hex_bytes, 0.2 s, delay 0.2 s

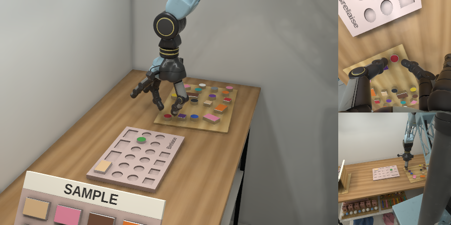R 13 638 1287, 0 100 0, -76 0 65, 34, tips 0 -29 176, 30 125 157, 0 28 178, -30 124 157. Camera 694, 1 46 89, 100 -3 0

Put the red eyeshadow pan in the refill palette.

7F180086F800800800C6C800800800800800800800800800800800800
